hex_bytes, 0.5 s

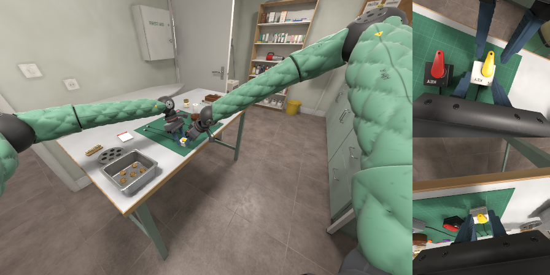R -92 435 601, -51 82 25, -44 0 -90, 35. L -140 456 633, 31 94 -15, -45 0 -89, 44. Camera 479, 0 57 82, 100 0 0

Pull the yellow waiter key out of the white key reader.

8067F6858800800800ADF80A804805800800800B07
